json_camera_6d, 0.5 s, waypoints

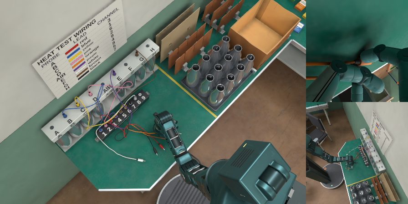R 115 172 1563, 54 35 77, 84 -19 -51, 25, tips 0 30 106, 13 8 137, -15 9 139. Base. Camera 1505, 1 -39 -92
{"arm": {"position": [0.115, 0.172, 1.563], "rotation": [0.033, -0.920, 0.391, 0.840, -0.186, -0.510], "gripper": 0.025, "thumb": [0.000, 0.030, 0.106], "index": [0.013, 0.008, 0.137], "middle": [-0.015, 0.009, 0.139]}, "base": [0.000, 0.000, 0.000]}

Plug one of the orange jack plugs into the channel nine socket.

{"arm": {"position": [0.115, 0.173, 1.565], "rotation": [0.033, -0.920, 0.390, 0.840, -0.186, -0.509], "gripper": 0.008, "thumb": [0.000, 0.030, 0.106], "index": [0.004, 0.002, 0.129], "middle": [-0.002, 0.002, 0.129]}, "base": [0.000, 0.000, 0.001]}
